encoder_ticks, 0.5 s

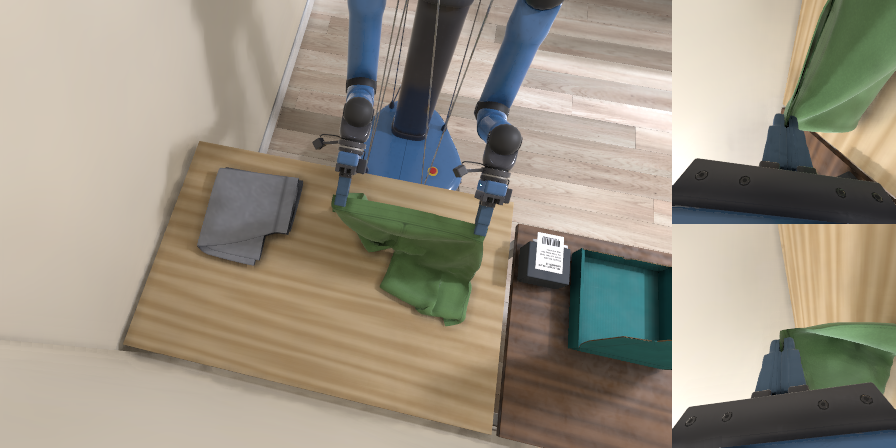R joints -9 15 123 -8 -77 -84, 641 -159 283, 88 0 -47, -47 0 -88, 3. L joints -3 15 124 -3 -78 92, 640 194 283, 88 0 -48, -48 0 -88, 3. Torso joints 632. Base. Camera 1038 -59 1280, -32 -9 -94, -23 97 -2
1949,2221,3452,1961,1169,1092,3,2011,2218,3462,2017,1161,3098,3,632,0,0,2048

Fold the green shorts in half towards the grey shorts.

1968,2421,3334,1977,1109,1068,0,2013,2416,3344,2017,1111,3089,3,632,0,0,2048
